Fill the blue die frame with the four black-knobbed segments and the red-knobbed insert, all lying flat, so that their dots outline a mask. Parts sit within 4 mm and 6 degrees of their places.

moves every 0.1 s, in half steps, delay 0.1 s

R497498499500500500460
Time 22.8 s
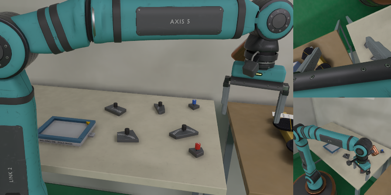C523 R560575399500600500406500534110

R494502507500504500460
R490508520500510500460
R480522547500522500470
R471538578500536500500
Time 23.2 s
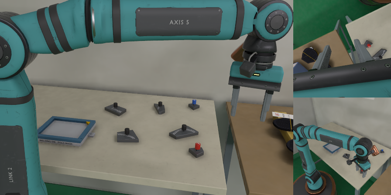C523 R559577403500600500408500539046

R463554604502548499500
R456560618502556499500
R454562623502560499500
R454564626502560499500
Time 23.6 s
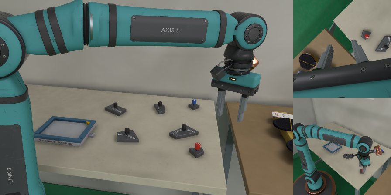C523 R552588423500600500425500566046

R454566628502560499500
R454566628502560499500
R454566628502560499500
R454566628502560499500
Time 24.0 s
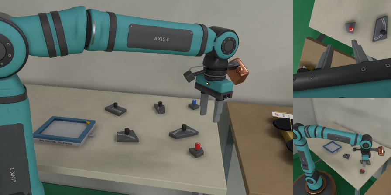C523 R544600445500600500455500589046

R454566628502560499500
R454564628502560499500
R458562617502554499500
R464560601502546499500
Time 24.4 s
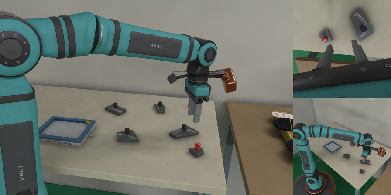C523 R537612468501600499490501599046

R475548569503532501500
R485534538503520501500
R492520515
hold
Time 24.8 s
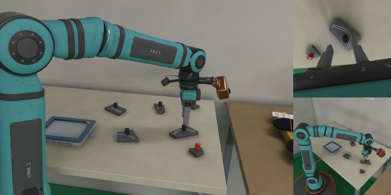C523 R533620477500600500505500600046

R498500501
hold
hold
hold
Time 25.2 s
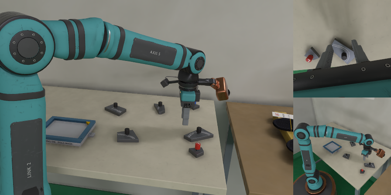C523 R533620478500600500505500600046

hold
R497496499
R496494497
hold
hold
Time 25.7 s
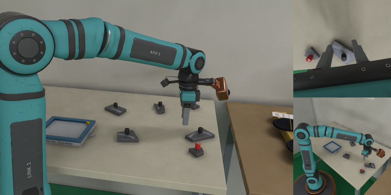C523 R533620478500600501505499600046

hold
hold
R510500498
R526506494
R553522490
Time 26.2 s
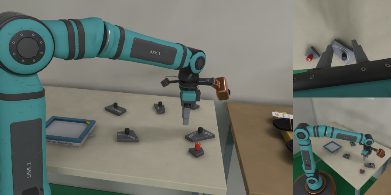C523 R535620477500600501505499600046

R571540486
R569546487498500501500
R552538489497500499485
R526526494499500498500
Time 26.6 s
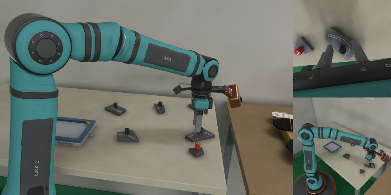C523 R547628475499600500505500600042

R509520496
hold
hold
hold
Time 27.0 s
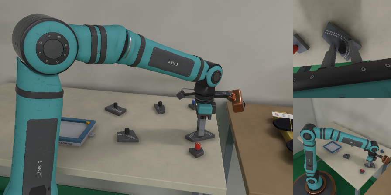C523 R548630475500600500505500600031

R497498499500500500469
hold
hold
hold
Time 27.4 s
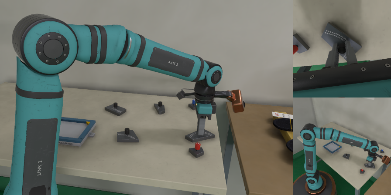C523 R548630475500600500505500600017

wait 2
R497486499
R493468499500498500500
R471440498500486500500
R443418496500472500500
R402412493500454500500
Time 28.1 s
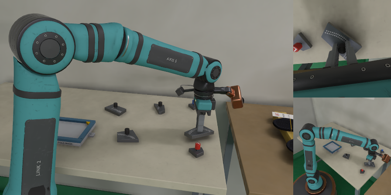C523 R544623475500600500498500600017

R370424493500440500500
R348450492500428500500
R342474493502424499500
R341490491500422500500
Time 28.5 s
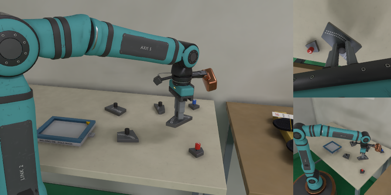C523 R520613474501600499458501591017

R340496489501424502500
R338496490501422502500
R338496490501422502500
R338496490501422502500
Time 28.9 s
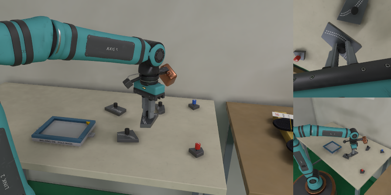C523 R492613472501600500421501561017

R338496490501424502500
R339496492501424502500
R339496492501422502500
R341496491499422503500
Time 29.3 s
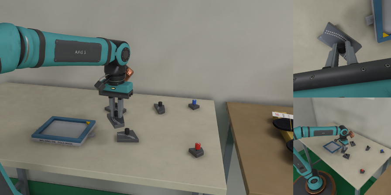C523 R463614471501600500402501517017

R345496490499424503500
R352498491499428503500
R356502491501432502500
R361514493501434502500
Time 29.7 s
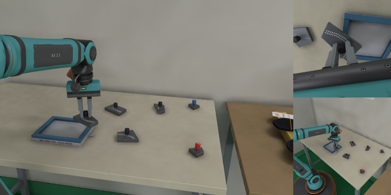C523 R436614469501600500404501472017

R363530492501434502500
R381540492499442503500
R409540495499456503500
R445528497499474503500
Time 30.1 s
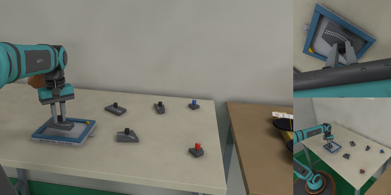C523 R415620468501600500420501440017

R473514499
hold
hold
hold
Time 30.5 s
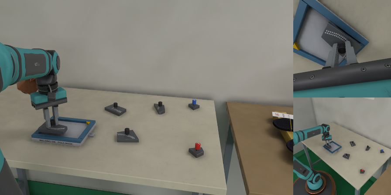C523 R412623468500600500423500436017

hold
hold
hold
R501496497
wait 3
R499496498
R498500501
R498504501
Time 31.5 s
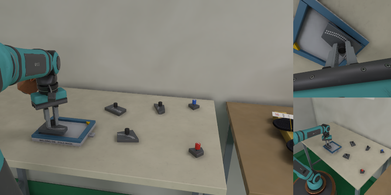C523 R412623468500600500423500436017

R498506501
R499506498
R498506496
R498508496
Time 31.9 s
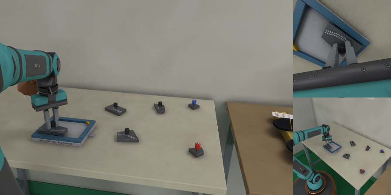C523 R412625468500600500423500436017

R496508497
R496506497
hold
hold
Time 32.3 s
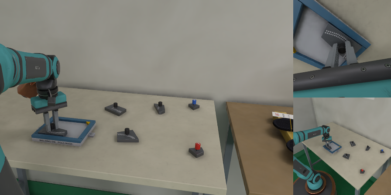C523 R411627468500600500423500436017

R499498498
hold
hold
R499496498
hold
hold
hold
R499498498500500500515
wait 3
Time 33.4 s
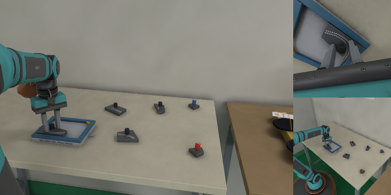C523 R411627468500600500423500436032

R499494498
R499484498
R502470499
R504456500500502500500
R520454500500510500514
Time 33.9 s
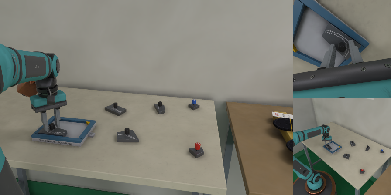C523 R412624468500600500423500436032

R548468499500528500500
R581484499500546500500
R608496500500562500500
R626498500499570498500
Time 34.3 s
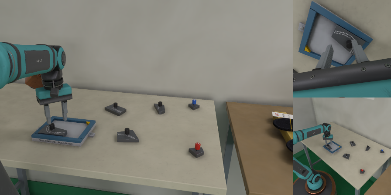C523 R421619468499600500413499451046

R636500502501574497500
R638500501501576497500
R642500501501578497500
R647500501499580498500
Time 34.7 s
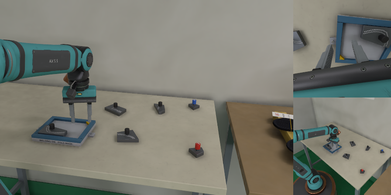C523 R445619468499600500400499495046

R648504500498582496500
R647512501498580496500
R623514499498568496500
R590516499499548498500
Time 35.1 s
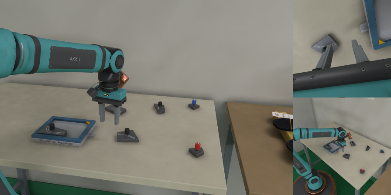C523 R470620469499600500410499543046

R552510498501528497500
hold
hold
R500498500499500498500
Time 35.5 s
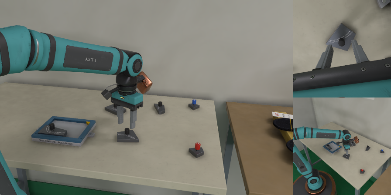C523 R480622469499600501419499558046

hold
hold
R499506498
R499516498
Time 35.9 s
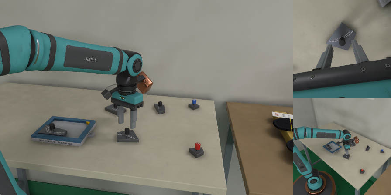C523 R480622469500600500419500558046

R499528498
R500538500500500500485
R500538500
R499532498
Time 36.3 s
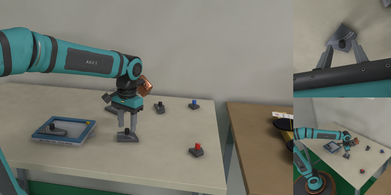C523 R480627469500600500419500558033

R499518498
hold
hold
R499498498500500500469
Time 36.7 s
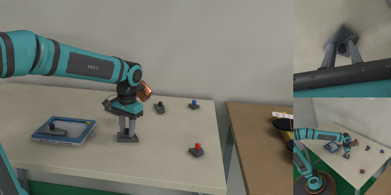C523 R480631469500600500419500558031

hold
hold
hold
hold
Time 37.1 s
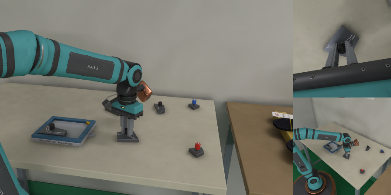C523 R480631469500600500419500558017

hold
R499486498
R494470501500498500500
R474440506500490500500
R446420512500478500500
R409414519502460499500
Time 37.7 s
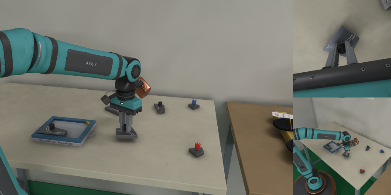C523 R476623470500600499416500554017

R380428526502446499500
R358452532500438500500
R350476534501436502500
R348492534499434503500
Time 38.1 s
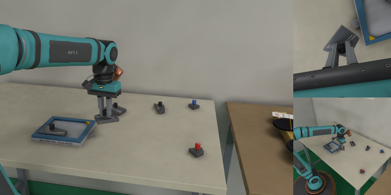C523 R453614476501600500402501521017

R347496533501434502500
R348500534501434502500
R352506533501436502500
R368522529499442503500
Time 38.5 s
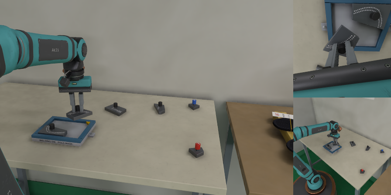C523 R426614482501600500402501481017

R391538523499452503500
R429544514499470503500
R461536507501484502500
R487520502
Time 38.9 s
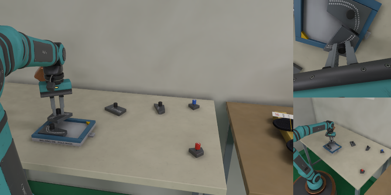C523 R411622485501600500409500459017

R497506499
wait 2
R499496498
R499500498
R499504498
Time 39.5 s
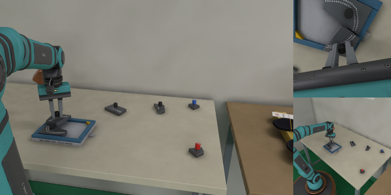C523 R411623485500600500409500459017

R501508497
R503508496
R501508497
R499508498
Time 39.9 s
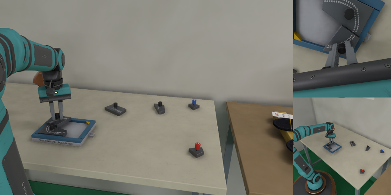C523 R411625485500600500409500459017

R497508499
R499506498
R499504498
hold
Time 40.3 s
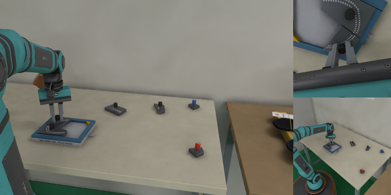C523 R411627485500600500409500459017

hold
R499496498
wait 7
R499496498500500500515
R499498498
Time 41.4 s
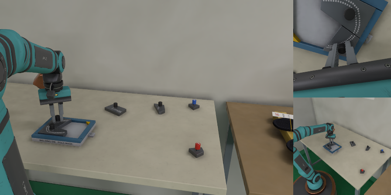C523 R411627485500600500409500459030

hold
R499492498
R500480500
R502464499
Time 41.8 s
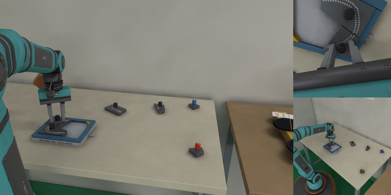C523 R411626485500600500409500459032

R505452502500502500514
R525456510500512500500
R553472523500528500500
R590488541500546500500
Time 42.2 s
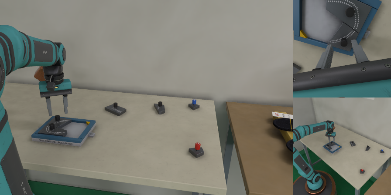C523 R415619487500600500406500465046

R617496555500562500500
R636498564500570500500
R644498565502574499500
R646498566501574497500
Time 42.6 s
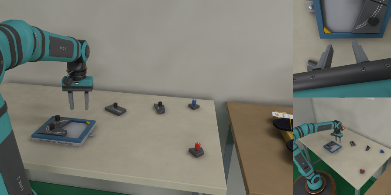C523 R437619498499600500400499504046

R646500566501576497500
R647500567499576498500
R647500567501574497500
R647498567500574496500
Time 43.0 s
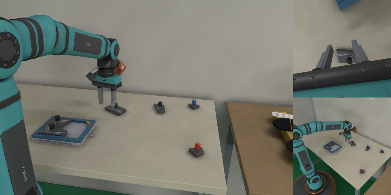C523 R463619510499600500413499549046

R647498567500574496500
R647498567499576498500
R647500567499576498500
R644506565499574498500
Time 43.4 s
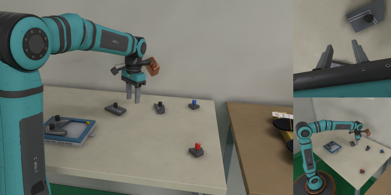C523 R489619522499600500444500583046

R636512564501570497500
R613514552501556497500
R580512537501540497500
R545508521499524498500
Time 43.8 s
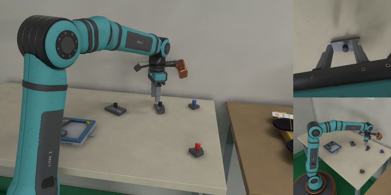C523 R510621532499600500478500598046

hold
hold
hold
hold
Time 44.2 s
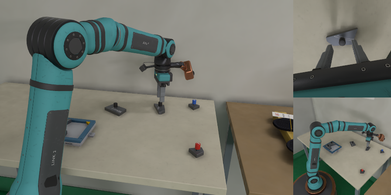C523 R513622533500600500483500599046

hold
hold
R497496499
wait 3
R497508499
R497520499
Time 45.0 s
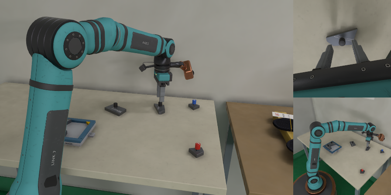C523 R512622533500600500483500599046

R497534499
R499540498502500499485
R499536498
R499526498
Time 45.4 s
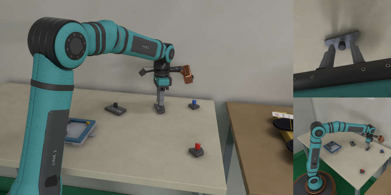C523 R512629533500600500483500599031

hold
hold
hold
R499498498500500500469
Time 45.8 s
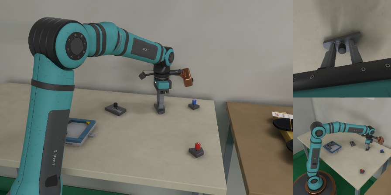C523 R512630533500600500483500599031

hold
hold
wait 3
R497486499
R494468496500498500500
